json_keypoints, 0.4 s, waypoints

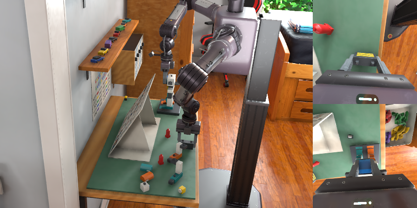R 382 -144 185, 0 0 -100, 5 -100 0, 32. L 197 245 30, 0 0 -100, -100 -2 0, 63. Base. Camera 94 1689 954, 16 -88 -45, -98 -20 4
{"right": {"points": [382.5, -143.0, 305.1, 380.9, -117.6, 185.0, 383.4, -169.5, 185.3]}, "left": {"points": [197.4, 245.1, 150.5, 155.4, 244.3, 30.5, 238.9, 245.7, 30.4]}, "base": [0.0, 0.0, 0.000]}

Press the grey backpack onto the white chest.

{"right": {"points": [381.0, -143.9, 306.9, 379.7, -120.8, 186.8, 382.1, -167.8, 187.0]}, "left": {"points": [198.2, 244.9, 151.0, 158.2, 244.2, 31.2, 236.8, 245.4, 30.8]}, "base": [-0.1, 0.1, 0.000]}
